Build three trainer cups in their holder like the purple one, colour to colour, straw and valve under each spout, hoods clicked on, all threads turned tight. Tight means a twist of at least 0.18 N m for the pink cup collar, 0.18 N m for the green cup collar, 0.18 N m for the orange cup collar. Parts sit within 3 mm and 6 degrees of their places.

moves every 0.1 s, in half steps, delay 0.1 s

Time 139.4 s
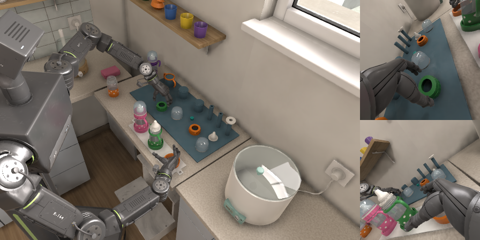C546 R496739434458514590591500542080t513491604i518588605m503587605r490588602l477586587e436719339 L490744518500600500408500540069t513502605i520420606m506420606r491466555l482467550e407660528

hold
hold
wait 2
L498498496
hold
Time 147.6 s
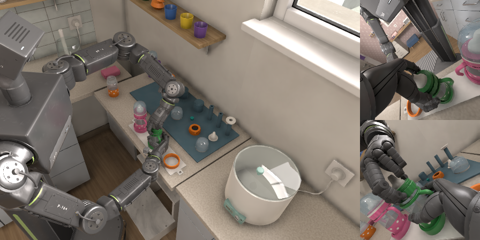C546 R485739455458514590591500542051t513508605i518571606m503572605r489572602l477568591e435721350 L486726455500600499571500570052t514493605i520428605m505430605r491464547l482465543e448659511

Lt499480498i499510500m501507499
L498498496502502501500t500493500i500504500m500503500
Lt500501500i500499500m500499500e510490492
L497498498500494500500t500501500i500499500
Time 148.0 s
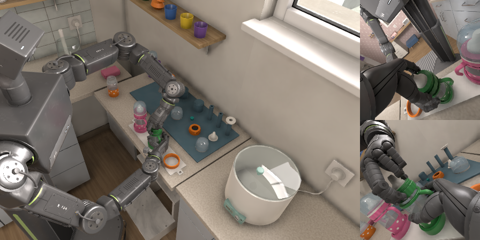C546 R485739455458514590591500542051t513508605i518572605m503572605r489572602l477568591e435721350 L486726455500600500572500570053t513494605i520427606m505430605r491464547l482465543e449659511

L498500499501458498500t500501500i500498500m500498500
L496500499501416498500t500502500i500498500m500498500
L496498499500384500500t500504500i500495500m500494500r500500501l500500501
L494498501500372500500t500506500i500495500m500493500l500500502
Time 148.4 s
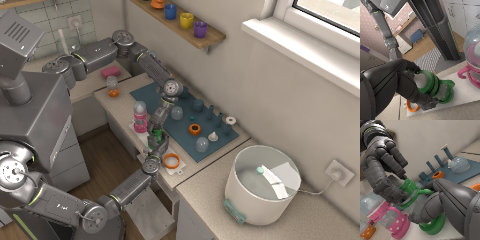C546 R485739455458514590591500543051t513508605i518571606m503572605r489572602l477568591e434720351 L486726455500600501556499583058t513496605i520425606m505428605r491464547l482465543e445658513

L494498501498368499500i500497500r500502505l501502503
Ri500488499m499491499r501496499 L496498499498368499500t500501500r500501503l500501503
L497496498498374499500r501503504e433494532
L497496498498380499500t499499500r501501503l500500501
